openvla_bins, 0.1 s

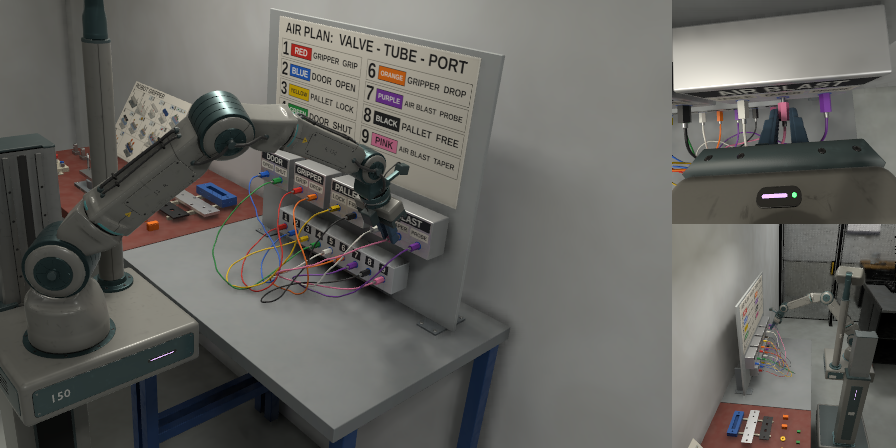R 126 28 1500, 29 69 67, 68 34 -65, 15. Base. Camera 1686, 8 -91 -40

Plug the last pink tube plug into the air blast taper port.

130 128 129 128 128 128 0 128 128 128
